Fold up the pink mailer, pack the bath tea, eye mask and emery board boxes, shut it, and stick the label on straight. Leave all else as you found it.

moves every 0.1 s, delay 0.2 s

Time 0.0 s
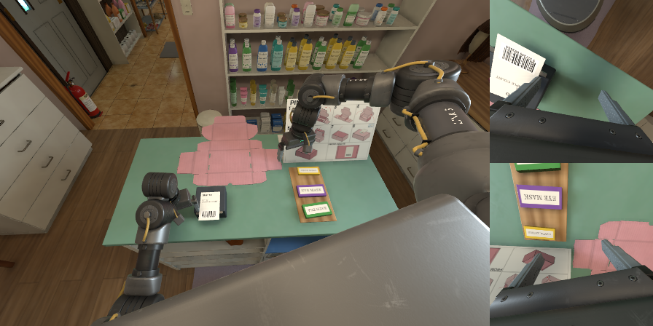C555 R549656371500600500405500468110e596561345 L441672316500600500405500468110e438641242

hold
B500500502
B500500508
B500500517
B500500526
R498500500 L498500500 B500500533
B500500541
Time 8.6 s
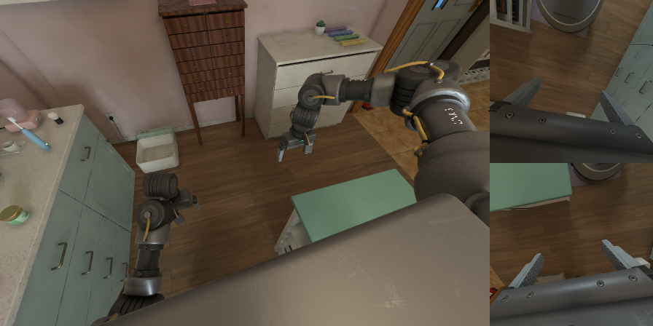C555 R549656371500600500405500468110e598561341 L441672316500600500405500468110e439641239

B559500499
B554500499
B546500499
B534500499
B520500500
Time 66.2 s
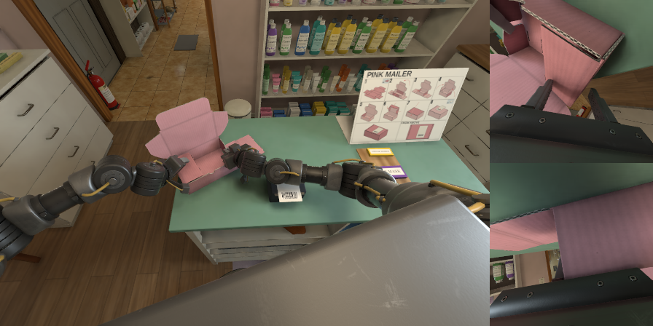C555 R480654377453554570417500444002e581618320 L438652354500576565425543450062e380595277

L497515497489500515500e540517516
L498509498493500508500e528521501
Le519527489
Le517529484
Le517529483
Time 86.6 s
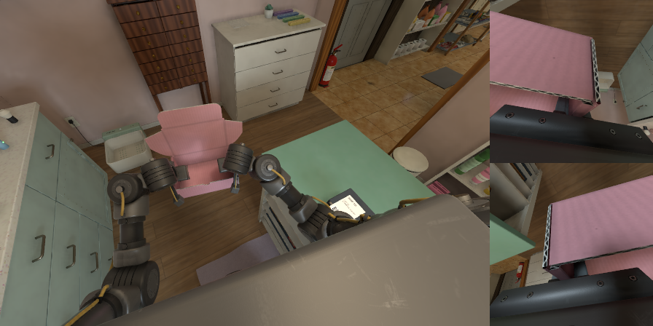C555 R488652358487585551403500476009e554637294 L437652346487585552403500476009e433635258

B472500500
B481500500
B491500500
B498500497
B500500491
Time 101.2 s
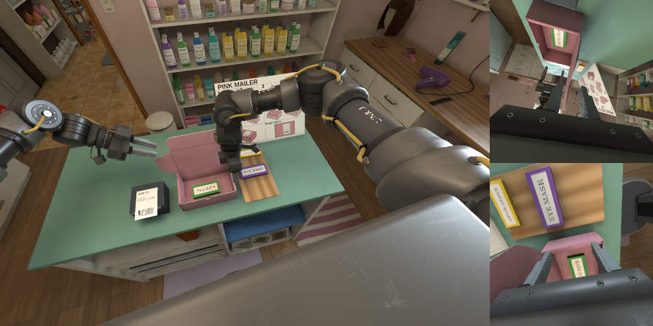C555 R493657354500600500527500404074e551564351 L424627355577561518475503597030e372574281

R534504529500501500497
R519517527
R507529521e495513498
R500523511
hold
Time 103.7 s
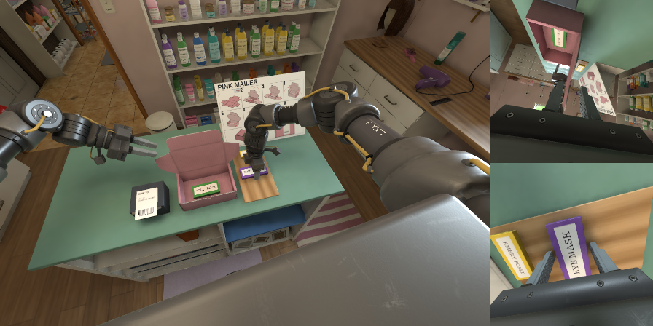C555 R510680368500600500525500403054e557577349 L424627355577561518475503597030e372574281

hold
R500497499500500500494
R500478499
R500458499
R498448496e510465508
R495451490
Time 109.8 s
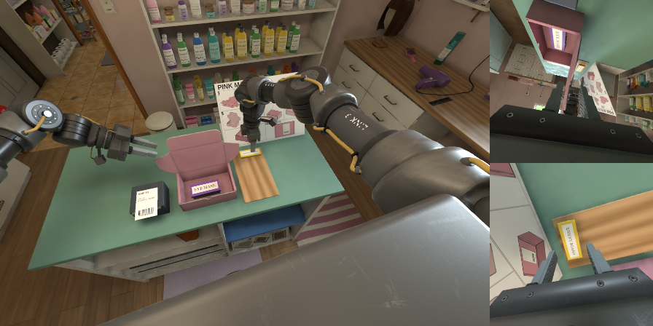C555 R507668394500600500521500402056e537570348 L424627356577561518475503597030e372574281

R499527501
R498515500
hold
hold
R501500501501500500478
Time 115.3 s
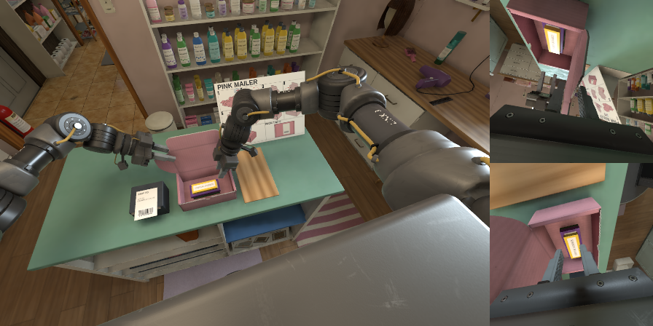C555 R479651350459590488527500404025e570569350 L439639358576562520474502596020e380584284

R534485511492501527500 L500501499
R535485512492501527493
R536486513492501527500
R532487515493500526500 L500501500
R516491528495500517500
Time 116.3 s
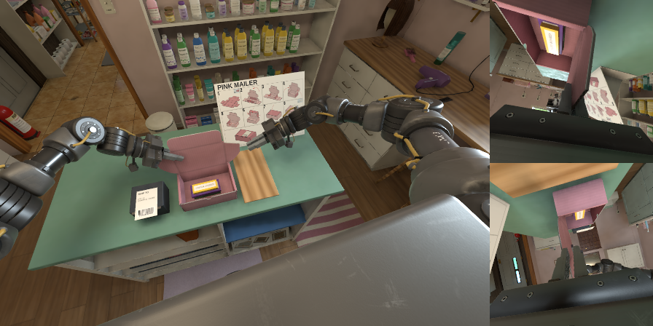C555 R501639375413542474527498404009e591578343 L442642359576562520474502596003e382585285

R477509498500501500495
R490506479501501499506
R498503470e526504492
R495500472500500500522e519503494 L499501499
R485500479e505505497 L498501500500499500500
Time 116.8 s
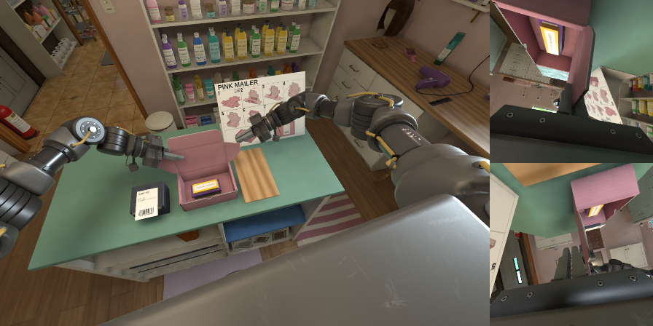C555 R491642376413543475527498404018e586581344 L442641359577561519474502597003e382585285

R474500486500500500497e492506500 L499501502
R467500489e484506502
R466500490500500500496e481506503
R466500491
R469500493500500501488
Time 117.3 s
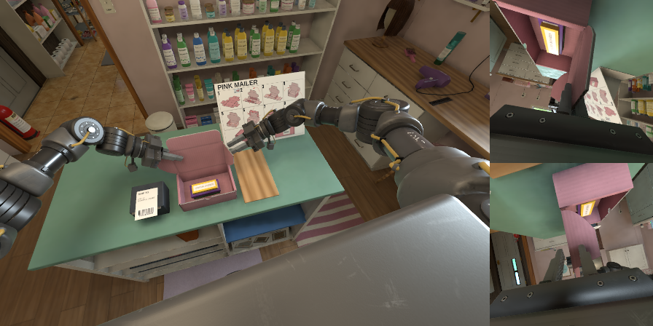C555 R480642368413543475527498404024e583584344 L441641359576561521472502596003e381585285

R481500498
R493500501500500500487
hold
hold
hold
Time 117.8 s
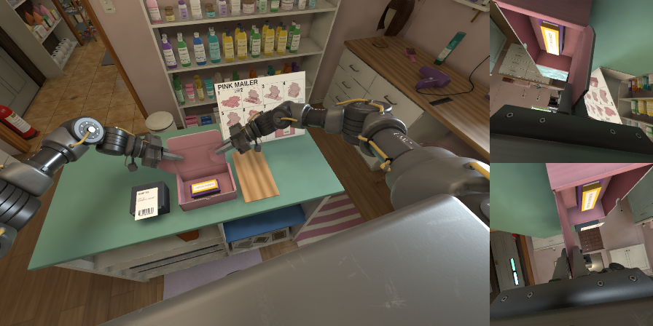C555 R472642367413543474528498404007e577585344 L441641359576562520473502596003e382585285

L500501500499499500511
L496499499
L482488496
L468475492500499499500
R500500498501501501500 L461469489502500497500
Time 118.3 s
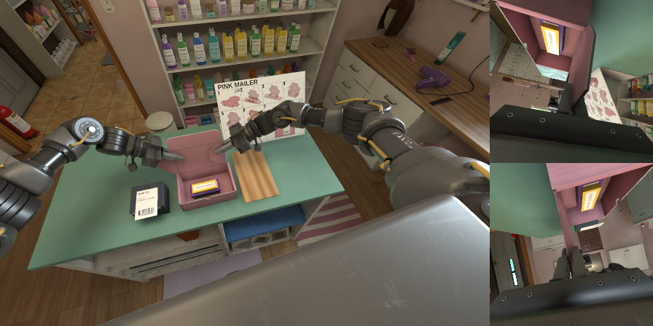C555 R471642367413543474528498404007e577585344 L440641359576562520473503596014e380584284

R500500496503500501500 L461473488505500494486
L464492497506500487500
L471513506506500481500e510501509
R501501501501500500500 L484526505507500480500e519510514
R501501500502500501500 L496529498508500482500e518521506
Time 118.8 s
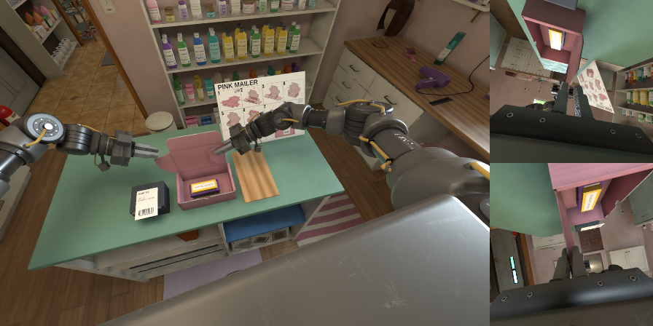C554 R472642366413542476527501404007e578585345 L421631356584549524472500596007e373580280

L508523487506500488500e505527490
R501500498503501501500 L514514479505500494500e492527476
R501500497504501501500 L518508477504500498500
R501500497504501501500 L523507477504500501500
R501501496505501501500 L529506483504500505500
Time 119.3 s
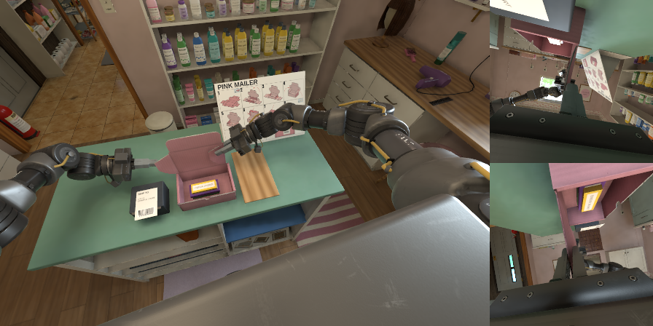C555 R472642365412542478527506404007e580586343 L423643350593526528472496596000e374592273

R502501496506501502500 L532506488505499509500
R502501494508501503500 L529506492506499512500
R502502492511500503500 L521506492508498514500
R502503489514501504500 L513507491511497515500
R503505487517501505500 L507507489514497516500
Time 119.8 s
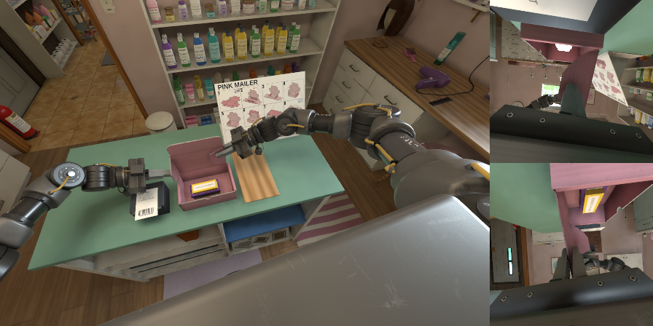C555 R473643363411541482527517405007e585587341 L436646343588536532473483595000e370602259

R504507486519501506500 L503508488516497515500
R504509486520501506500 L501507489518497512500
R503510486520501506500 L494502487519499507500
R503511487518500505500e509512490 L487493486519502503500
R502511488516500504500e506511491 L483480487516505502500
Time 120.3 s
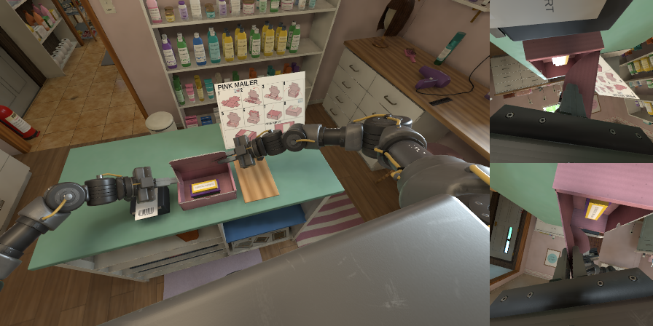C555 R475646356406535497523553418007e593593335 L437649337574545549476449582000e366606244

R502510491514500504500e504511491 L487468490512507503500
R503509493512500504500 L497463495508506505500
R503508495510500503500 L511465498504505507500
R502507496507500502500 L529475498500502510500
R502506497505500502500 L542486498497498513500
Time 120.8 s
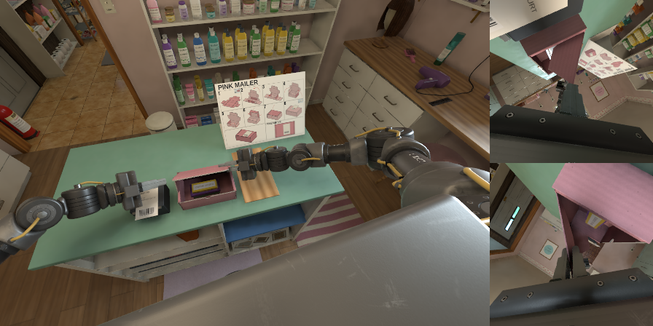C555 R476649351404529505519572433007e596598331 L434636333576540551487432572000e359599239

R501505498503500501500 L550496501494494514500
R501503499502500501500 L550501504493491515500
R501503500 L550504506492489515500
L547506507491489514500e541493567
R501502500 L544510504492490513500e546490564
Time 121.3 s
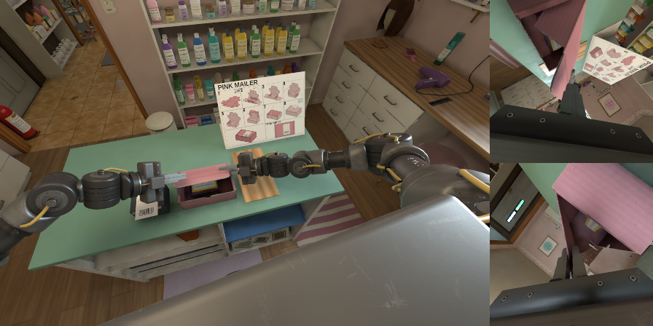C555 R476651350404526507517577439007e596600330 L456632333560561552496437577000e370600261

L539515498493490512500e549491555
L527520493494491509500e541497537
L516524491495493507500
L506530495
L502533502
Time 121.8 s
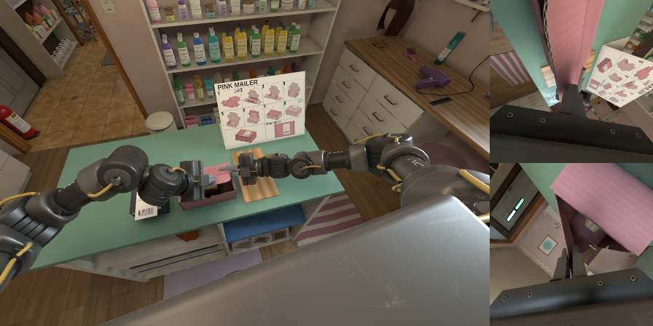C555 R477651350404527506518578440007e596600330 L475639332535577553493446584000e391597284

R496497500499501501500 L498531508500500500500
R496498499500501502500 L496525511501500500500
R497499498502501502500 L496521511502500500500
R498500496503500503500 L497518510504500501500
R499503494507499505500 L498518505509500502500
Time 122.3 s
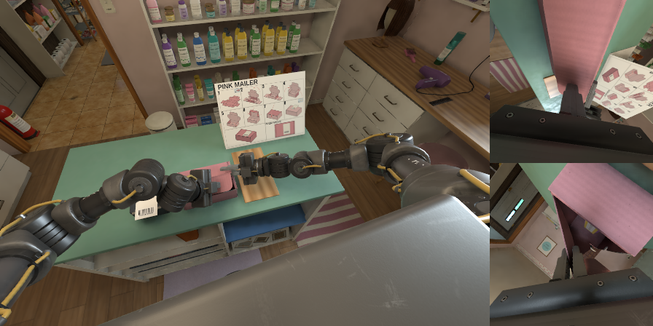C555 R477652350404527508518579441007e596600330 L475651335533577554494445583000e391606277

R500508491512499506500 L499518500513500504500
R500511490514499506500 L500515495515500504500
R500511491513499505500 L501510493515500504500e498521470
R501509492510499504500 L499506495512499503500e502517476
L497503498507499502500
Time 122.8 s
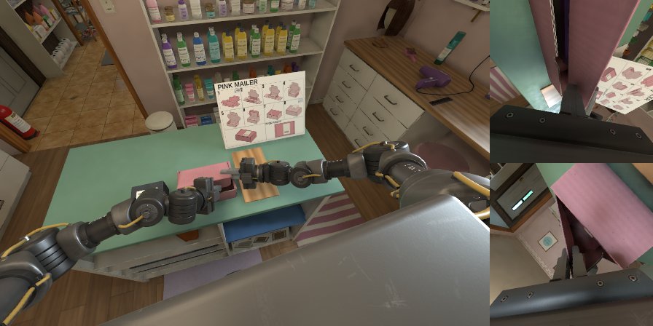C555 R477655348402517513511591461007e595606325 L476659335530566569499428569000e390616264

R500504497501499501500
hold
hold
hold
R501504497501499500500 L497487496499500501500
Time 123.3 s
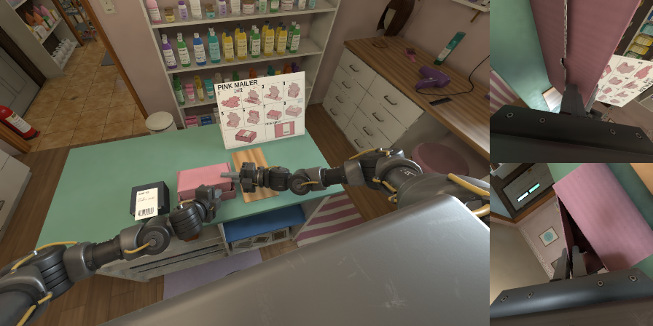C555 R477657347402515514509593465007e594608324 L476660334528563573500424565000e390619261

R501505497502499501500 L496475491497500502500
R501505497502499501500 L490473496496501502500e489484511
L484478504495502502500e487475522
R500503499500500500510 L476487512494501502500e487470524
L469502516492501502500e486476515
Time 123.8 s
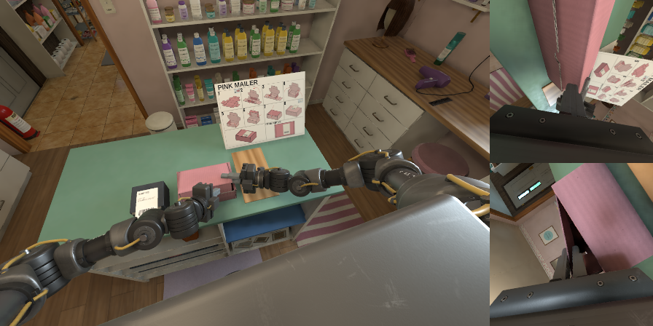C554 R477658347402514513509594468007e594609324 L474651332528566570502427568000e386613266

R511501498 L472510515493501501500e488484506
R532496496 L484507508
R547491496501499498500e537478496 L496503502500500501500
R549489500503498493500e538467501 L501506498502500502500
R539488506505495487500 L502511497504500504500
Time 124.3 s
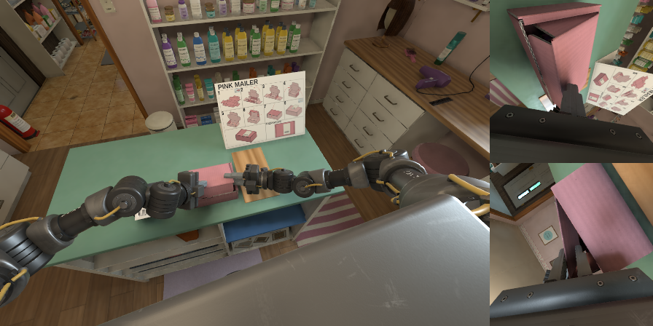C555 R486657345402515514510594468017e604604321 L463651337528572563504433574000e382605269

R528488513508493479500 L501516496505501505500
R522486518510492473503 L500517496506501506500
R520485518510492471500 L499517495506501506500
R521485518511491471500 L499515496505500506500
R522486519511491471500 L500513496504500506500
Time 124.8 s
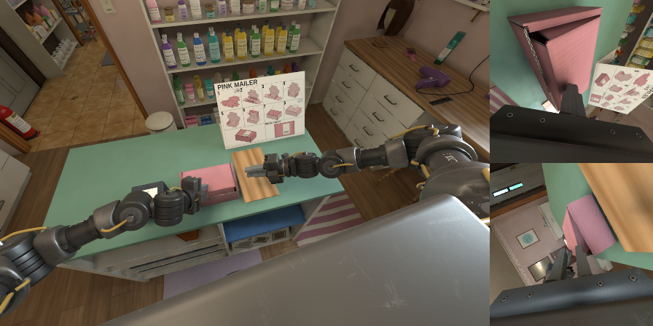C555 R504649352413549508547587485017e615581328 L464658336522568570512427568000e383611264

R518488517509493476500e490463518 L500510497504500505500
R509493509504497487500 L499508499503500503500
R502498503501499495500 L499506499502500502500
hold
L498492498501500500500
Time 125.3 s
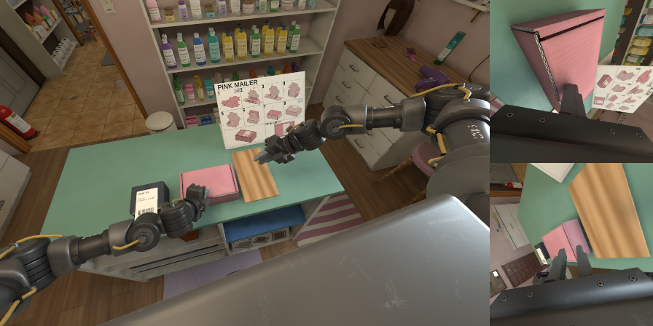C555 R511645358432573508573568500020e613567335 L464663335517565574517424563000e384612264

L494473495503499499500
L487464489506499497510e483495487
L477472478508499496508e481506468
R499499499 L469484470509498496511
L464491466510497496500
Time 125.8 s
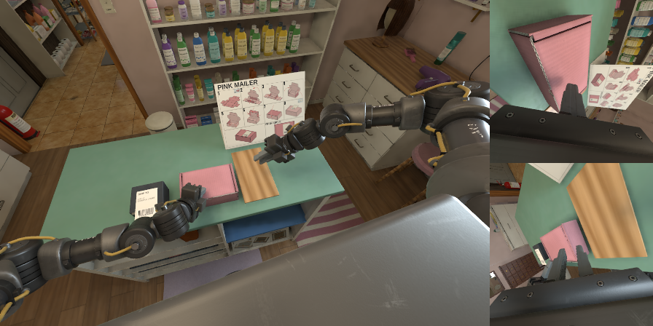C555 R511645358432573508573568500020e612567335 L458652330518559578514419558000e378611257

L462495465510497497508
L461498464510497497500
L461500465511497496504e477490448
L459503467511497496500
L457505469511498496500
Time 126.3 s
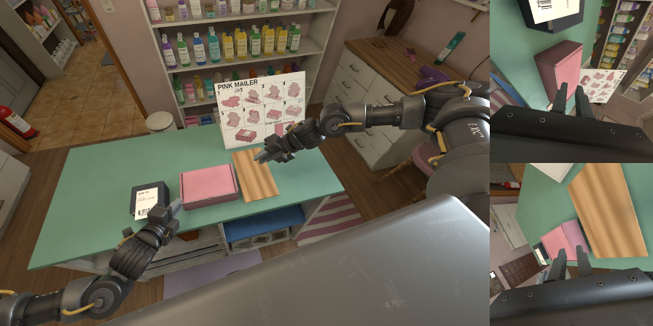C555 R511645358432573508573568500020e612566335 L441649314518546587507411546020e367612230

L457509473511498496500
L456512476511497496504
L455514478511497495500e491488476
L461513482510498496500e495492484
L477507490506499498500
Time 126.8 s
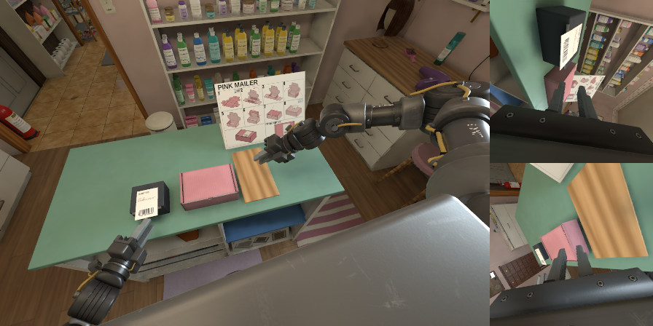C555 R511645358432573508573568500020e612567335 L419654299517527595498404528024e358603212

L493502497
L500500500
hold
L501503505503500501500
L502514519510500502500
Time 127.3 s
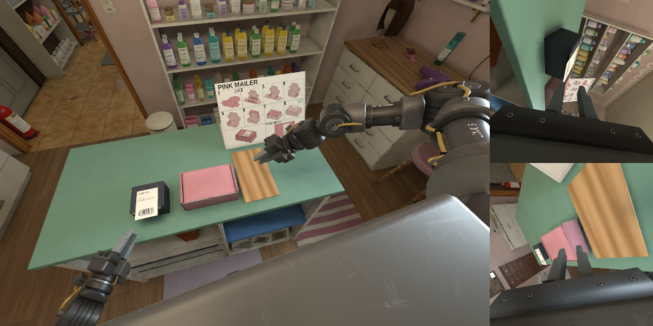C555 R511645358432573508573568500020e612567335 L410656295516519597495402520024e358602209

L503521530514500503497
L504517530510500503500
L504508525504500502497
L503503521
L503501517499500500480
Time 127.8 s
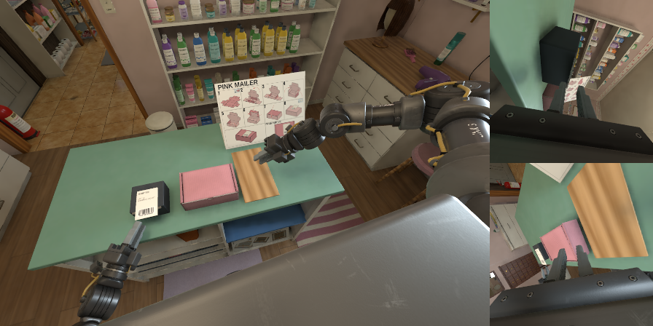C555 R511645358432573508573568500020e612567335 L412663306516504599499400505021e367614217

L502501509
L500500503
hold
L500497500
L501486495
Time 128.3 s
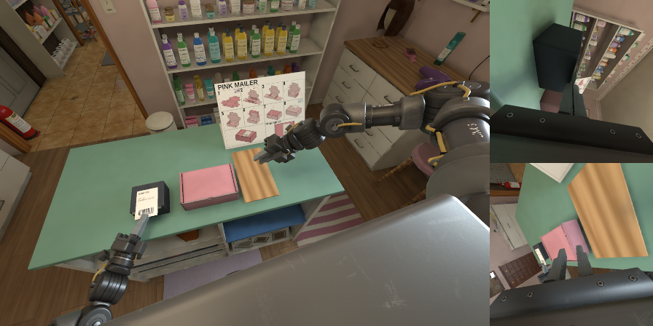C555 R511645358432573508573568500020e612567335 L413663312517504599499400505000e368615220

L504474487e488487493
L507470477e487486488
L512471471e491489484
L520475468e497496482
L525479477500500500500e503503489
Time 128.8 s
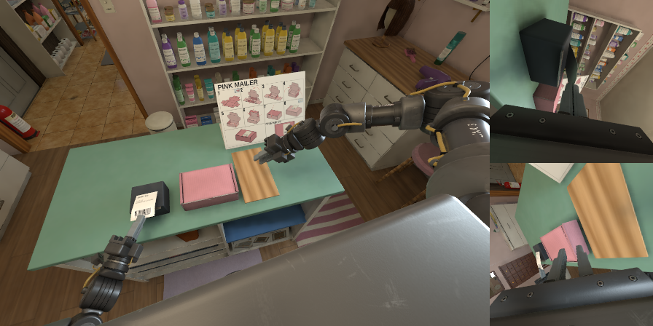C555 R511645358432573508573568500020e612566335 L415653306516505599499400506000e363609215

L526487508499500499500e508510509
L524494538498500499500e511513529
L522498553497500499500
L519499553497501499500
L518498553497501499500
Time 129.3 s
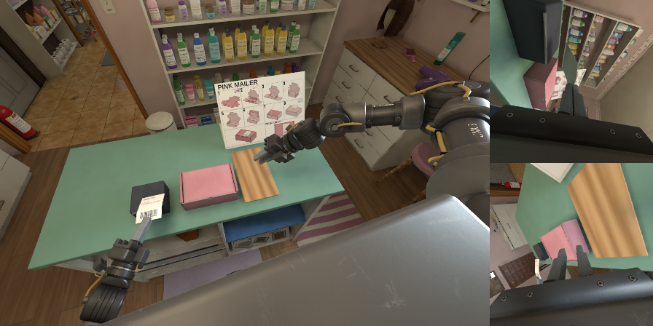C555 R511645358432573508573568500020e612567335 L428645312516508598498400509000e367613222

R496500499501499498500 L521498550
R484501499503498492500 L528500545497500500500e522509542
R472501500505497486500 L537502537496500499500e527512538
R467502500506496484500 L545504522e534518528
R466501499506496483500 L552506508498500499500e541523518
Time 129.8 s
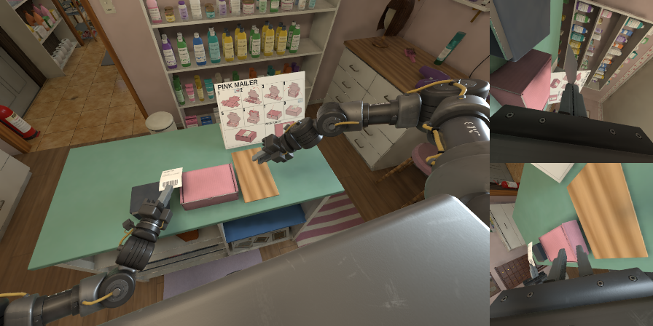C555 R507645358437578509578563503020e603565341 L439645335517512598497401512000e377618243

R467501498506496483500 L556506499498500500500e545525513
R468500498507496483500 L553508496498500500500e544523509
R469502499507496483500 L539513497
R468501500506496483500 L523519499499500500500
R466502499506496483500 L510523499
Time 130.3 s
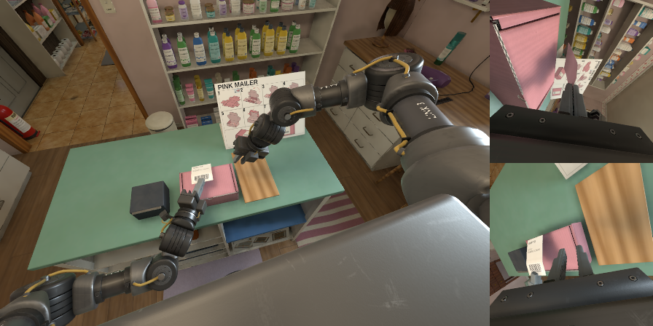C555 R490646358462591515592536515020e569558352 L466649338517515597496401516000e398630249

R466502498506497483500 L502523498
R467502498506497483500 L500522497
R473501498505497486500 L500518497
R484500499503498492500 L500511498
hold
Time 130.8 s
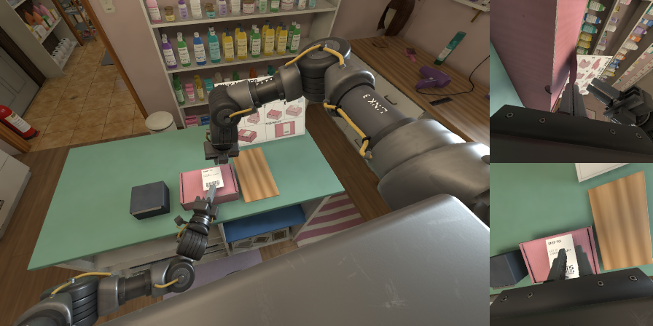C555 R473647357489597523597505523020e532554349 L471660337517516597496401517000e404633247

hold
R502500500500500500500
hold
hold
R499500499
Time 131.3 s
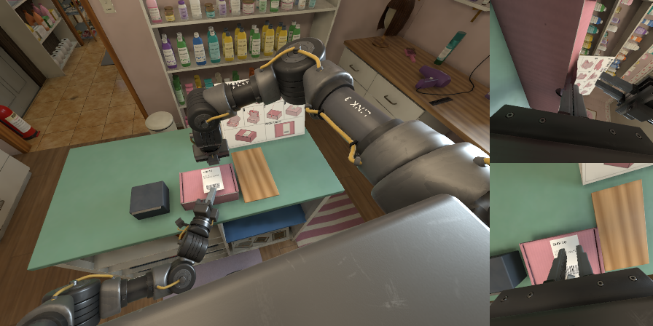C555 R470647357493597525597500525020e528553347 L470662337517516597496401517000e404633246

hold
hold
R493515503 L503500498
R487529505 L504500496500501500500
R487534505500501500500e482522491 L503500496
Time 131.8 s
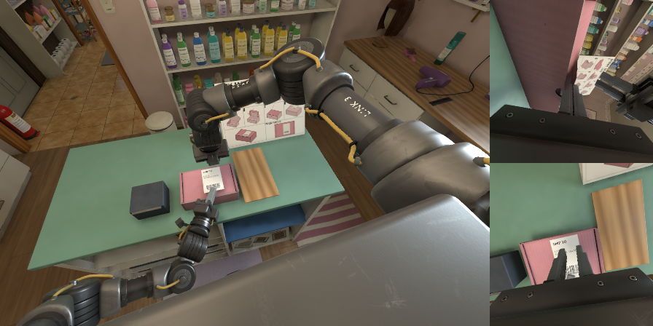C555 R470648357493597525597500525020e527555347 L470662337517516597496401517000e404633246

R490528504 L501500499500501500500
R495522502
R499518500 L501499500500500500510
R500510500 L501499500500500500509
R500504500
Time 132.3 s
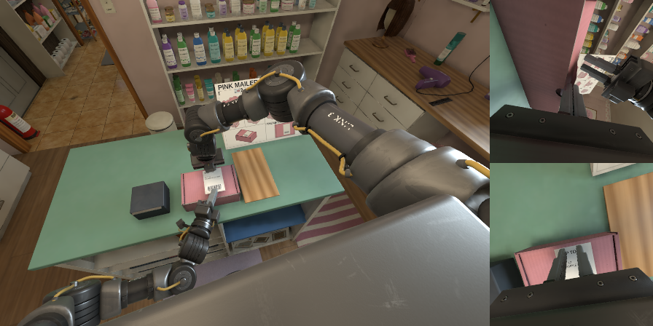C555 R465663359494597525597500524020e522565344 L472662336518516597496402517000e405633246

hold
L500501497
L500498485e496502494
L501497472e494503486
L502500466498500499500e495505481
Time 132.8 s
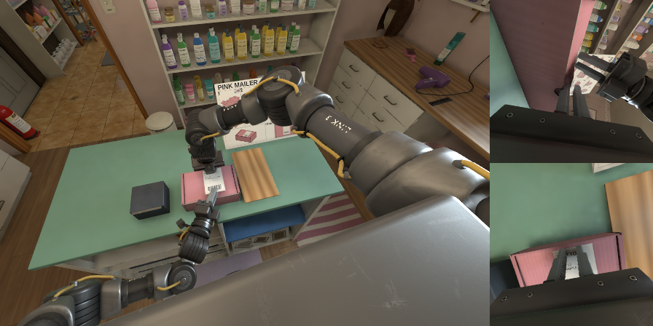C555 R465664359494597525597500524020e521565344 L472662335518515597496401516008e404634245

L505507468496501499492
L507519482494501498500
L508527498494500498500
L505522514494500498500
L502512522494501499500
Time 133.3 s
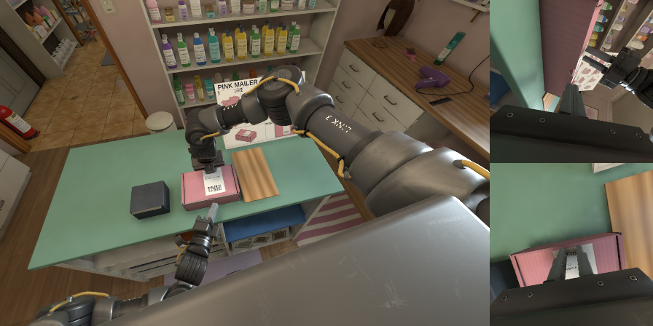C554 R465664359494597525597500524020e522565344 L474666322520522596494403523000e404636239

L499503520495501499500
R500502499 L499501511
R503502489
R506502477
R507503471
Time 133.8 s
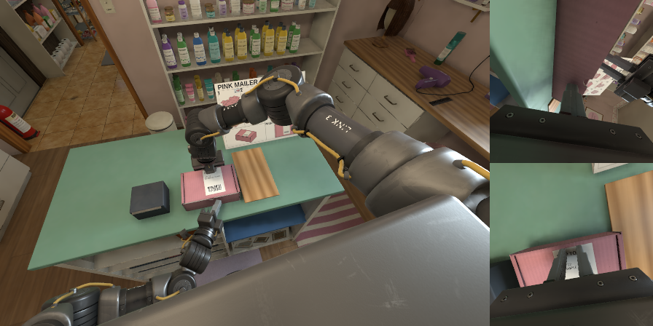C555 R465664358494597525597500524020e522565344 L475671329521528594493405530000e404634243

R507503470 L500500502
R507503470
R507503471
R507503470
R507503471
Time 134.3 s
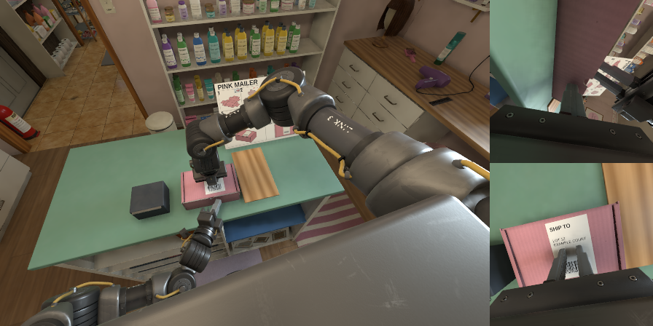C555 R469664345493596526597500524020e523567344 L475671329521528594493405530000e404634243

R504502482
R502498493500500500519
R505479501e503481505
R512460507500501501529e512462511 L499499497500500500519
R525459513499503505500e536462518 L495492481e491498491
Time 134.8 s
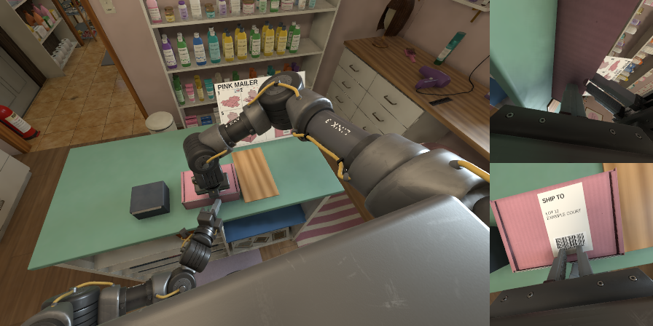C555 R472662336493597525597500524036e523565344 L475670329521528594493405530000e404634243

R538468517498504510510e563475522 L488485467500500500533e481497482
R546477520498505513500e582487519 L473481470498500500500e466491481
R547480523498505514510e589492512 L460479482496500499524e455481486
R547482524498505513500 L452479492494500499500e449472491
R546482523498505513509 L449479495494500498512e448466493
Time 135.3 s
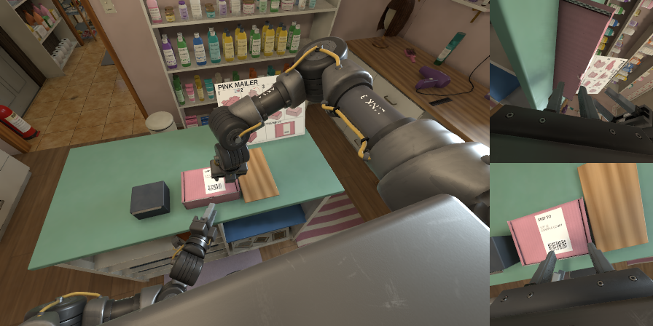C555 R490645345478595524597518517070e554553353 L464663318521531593492406533045e391630237

R546483522498505513500 L449479496495500498500e449462493
R544484520498505512500 L451479495495500499512e451458491
R529489513499503508500 L451479495495500499500e453453490
L450479496495500499512
L448480497495500498500
